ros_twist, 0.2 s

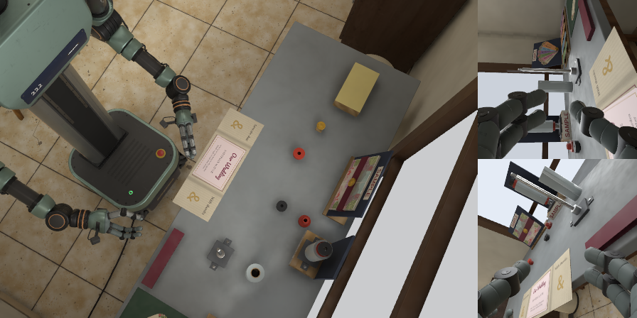R 432 -205 868, 85 49 -21, 10 -53 -84, 55, tips 0 -37 146, 12 35 147, -12 35 147. L 433 83 871, 72 -69 -9, -6 6 -100, 22, tips 0 20 146, 12 -19 147, -12 -19 147. Base. Camera 787 -172 2189, -15 24 -96, 83 56 1

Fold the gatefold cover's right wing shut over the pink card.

right_twist: {linear: {x: 0.000, y: 0.000, z: 0.000}, angular: {x: 0.00, y: 0.00, z: 0.00}}
right_gripper: {position: 0.054}
right_thumb: {thumb_x: 0.000, thumb_y: 0.000, thumb_z: 0.000}
right_index: {index_x: 0.000, index_y: 0.000, index_z: 0.000}
right_middle: {middle_x: 0.000, middle_y: 0.000, middle_z: 0.000}
left_twist: {linear: {x: 0.000, y: 0.000, z: 0.000}, angular: {x: 0.00, y: 0.00, z: 0.00}}
left_gripper: {position: 0.022}
left_thumb: {thumb_x: 0.000, thumb_y: 0.000, thumb_z: 0.000}
left_index: {index_x: 0.000, index_y: 0.000, index_z: 0.000}
left_middle: {middle_x: 0.000, middle_y: 0.000, middle_z: 0.000}
cmd_vel: {linear: {x: -0.118, y: 0.213}, angular: {z: 0.19}}
